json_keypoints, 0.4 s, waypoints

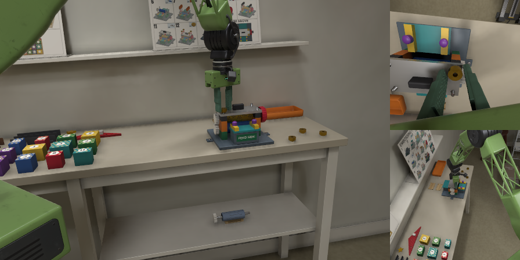R 858 -28 113, 0 0 -100, -89 46 0, 31. Base. Camera -22 -498 382, 79 53 -32, 54 -84 -5
{"arm": {"points": [858.4, -27.7, 232.9, 880.9, -39.5, 112.9, 835.8, -16.4, 112.9]}, "base": [0.0, 0.0, 0.000]}

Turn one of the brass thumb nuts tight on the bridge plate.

{"arm": {"points": [858.4, -28.1, 233.0, 882.7, -23.2, 112.9, 832.9, -32.3, 113.1]}, "base": [-0.1, 0.1, 0.000]}
